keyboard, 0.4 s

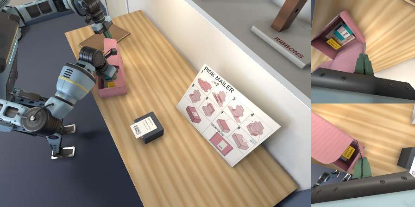R -210 737 632, 23 93 27, 83 -5 -55, 2. L -263 736 915, 31 94 -16, 55 -4 83, 2. Base. Camera 1694, 0 84 54, 100 0 0

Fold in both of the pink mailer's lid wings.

R> a17 f1 w22 i2 e32 x1 L> a7 s25 k1 q32 l1 x2
